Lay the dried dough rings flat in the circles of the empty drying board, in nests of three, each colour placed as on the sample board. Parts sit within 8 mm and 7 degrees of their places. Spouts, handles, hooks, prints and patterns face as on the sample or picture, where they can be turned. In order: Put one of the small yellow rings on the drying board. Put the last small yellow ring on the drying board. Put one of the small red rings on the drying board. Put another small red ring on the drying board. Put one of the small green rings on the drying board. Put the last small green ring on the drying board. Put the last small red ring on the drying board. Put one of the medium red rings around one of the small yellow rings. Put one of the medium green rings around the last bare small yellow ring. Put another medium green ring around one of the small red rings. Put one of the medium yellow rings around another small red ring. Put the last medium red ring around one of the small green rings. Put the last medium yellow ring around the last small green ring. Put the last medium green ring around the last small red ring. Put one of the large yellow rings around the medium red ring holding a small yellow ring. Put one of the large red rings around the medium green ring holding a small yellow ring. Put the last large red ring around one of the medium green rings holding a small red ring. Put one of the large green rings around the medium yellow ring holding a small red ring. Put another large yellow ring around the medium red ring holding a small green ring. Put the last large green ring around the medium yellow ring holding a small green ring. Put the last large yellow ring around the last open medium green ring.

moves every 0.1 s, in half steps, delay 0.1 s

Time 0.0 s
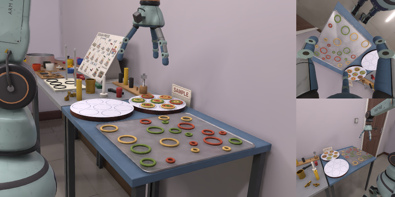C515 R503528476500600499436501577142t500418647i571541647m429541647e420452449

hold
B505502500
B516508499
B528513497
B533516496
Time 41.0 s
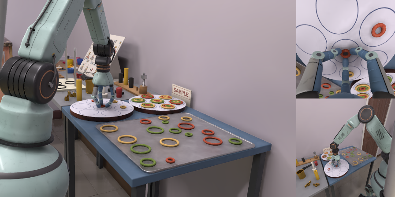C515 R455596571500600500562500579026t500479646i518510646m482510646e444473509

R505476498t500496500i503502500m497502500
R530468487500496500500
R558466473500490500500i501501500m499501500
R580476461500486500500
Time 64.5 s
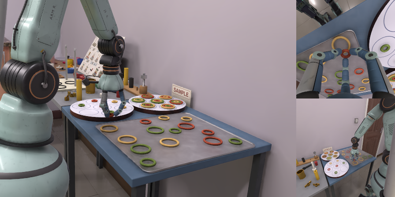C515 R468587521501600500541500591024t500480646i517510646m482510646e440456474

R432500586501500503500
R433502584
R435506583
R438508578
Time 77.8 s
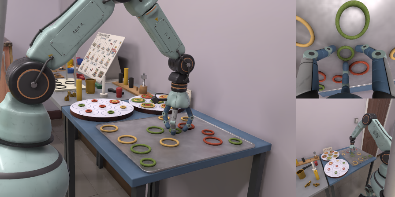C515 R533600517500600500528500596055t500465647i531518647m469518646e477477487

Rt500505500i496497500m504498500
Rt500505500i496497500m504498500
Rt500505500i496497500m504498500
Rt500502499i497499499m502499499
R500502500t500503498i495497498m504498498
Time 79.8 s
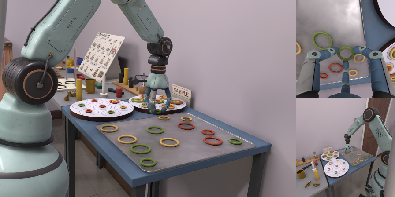C515 R512588538500600500529500596044t500471646i526515647m473516646e462470491

R425500576
R425500576
R422502577
R429504573
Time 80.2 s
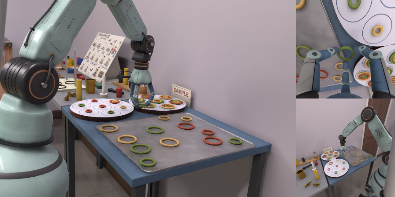C515 R495588555500600500529500596044t500471646i526515647m474516646e457471498

R433508569
R448512554
R468516534
R485512515500500500500
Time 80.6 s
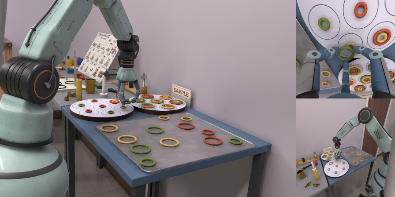C515 R481589570500600500529500596044t500471646i526515647m474516646e452474506

R494506504i497497499m503497499
hold
hold
R500508500
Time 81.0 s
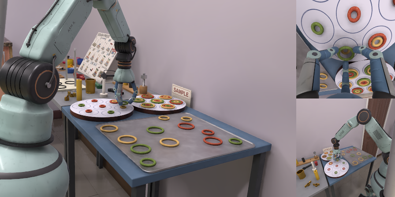C515 R479591572500600500529500596043t500471646i526515647m474515646e452475508

R498516499
R499520497
R501518498
R500514500
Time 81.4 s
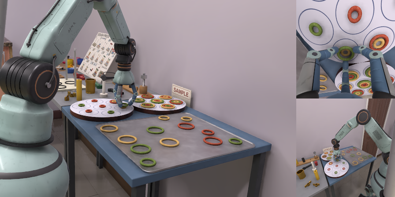C515 R479594572500600500529500596043t500471646i526515647m473515646e452476509

R500508500
R500504500
hold
hold
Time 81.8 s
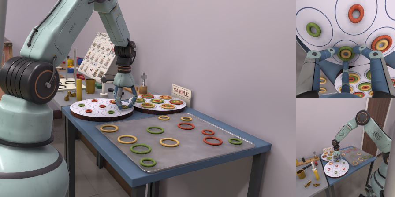C515 R479596571500600500529500596043t500471646i526515647m473515646e453477510

Rt500501500i498499500m502499500
R500500500t500501500i499500500m500500501
Rt500498500i502501500m498501500
R500498500t500496500i504502500m496502500
R500488500t500494500i505503500m495503500
R502474495
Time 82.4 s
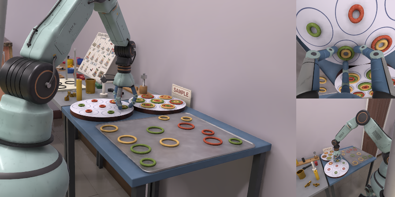C515 R479595571500600500529500596050t500468647i528516647m471516647e453477509

R507466468500498500500
R515466437500496500500
R519476412500492500500
R523488397499492502500
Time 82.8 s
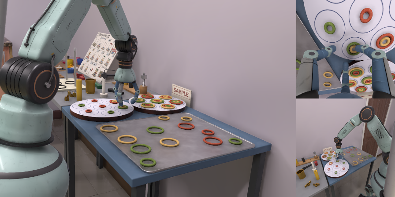C515 R481588562500600501526499596056t500464647i532518647m468518647e452471503

R525498393499492502500
R525500393498490499500
R524500395498490499500
R523500392498490499500
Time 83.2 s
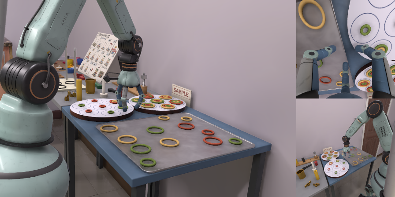C515 R486588539500600501519499598057t500464647i532518647m468518647e451464490

R525500393498492499500
R525500393498492499500
R525500393498492499500
R523500397498492499500
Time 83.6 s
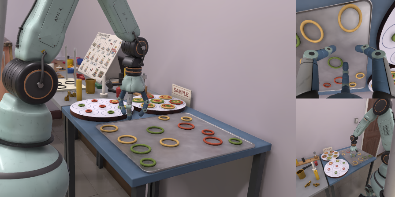C515 R491588516500600501513499599057t500464647i532518647m468518647e449459479

R523500397498490499500
R525500393498490499500
R527500394498490499500
R527500394498492499500
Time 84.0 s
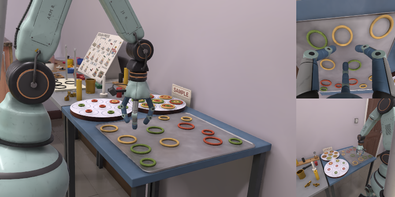C515 R497588493500600501506499600057t500464647i532518647m468518647e447457471

R527500394498492499500
R526500396498490499500
R527502394498490499500
R527508394498492499500
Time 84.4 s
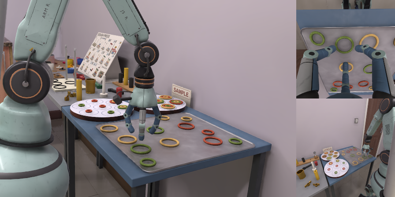C515 R501588473500600501500499600057t500464647i532518647m468518647e447456466

R524520406497492501500
R520530419497492501500
R514532449498492499500
R507528479498494499500
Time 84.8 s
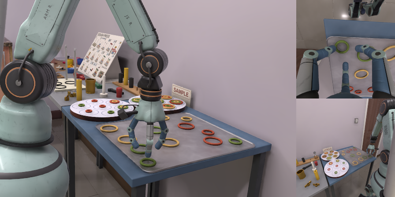C515 R506592451499600501493499600057t500464647i532518647m468518647e455458462

R502518495
hold
hold
hold
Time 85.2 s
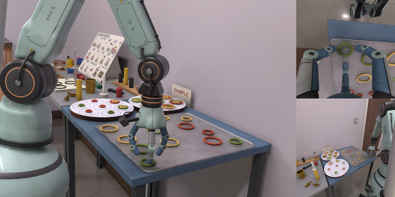C515 R507595449500600500491500600057t500464647i532518647m468518647e460460461

R501512498
R501522498
R501524498
R500518500
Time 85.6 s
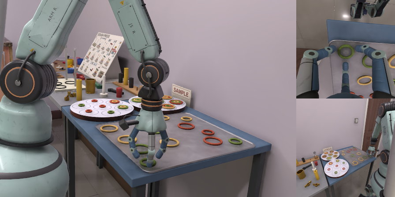C515 R507598449500600500491500600057t500464647i532518647m468518647e462461460

R498510499
hold
R500502500
Rm501500500
Rt500505500i495497500m505498500
hold
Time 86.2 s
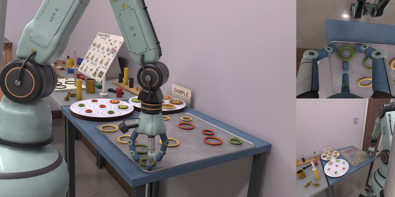C515 R507600449500600500491500600057t500464647i531518647m468518647e464462460

Rt500505500m504498500
Rt500505500i495497500m504497500
Rt500505500m504497500
Rt500502500i499500500m500499500
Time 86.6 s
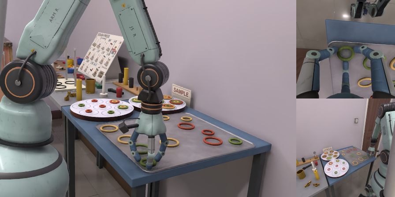C515 R507600449500600500491500600046t500470647i527515647m472516647e464462460

Rt500503498i495497498m504498498
hold
Rt500503499m505498499
R500500500i496498499m504498499
hold
R500498500
R500496500
R500486500
